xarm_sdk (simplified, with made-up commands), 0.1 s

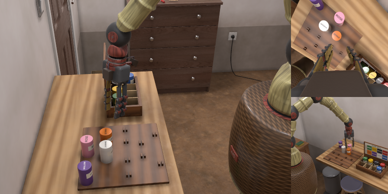R 598 -197 153, 11 7 -99, 61 -79 1, 52. Base. Camera 623 752 809, -12 -83 -54, -99 15 0
arm.set_servo_cartesian([597.6, -197.2, 152.6, 179.4, -7.7, 37.6])
arm.set_gripper_position(335)
base.move(0.0, 0.0, 0.0)

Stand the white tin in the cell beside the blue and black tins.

arm.set_servo_cartesian([616.8, -143.7, 151.8, 180.0, -7.7, 38.0])
base.move(0.0, -0.1, 0.0)
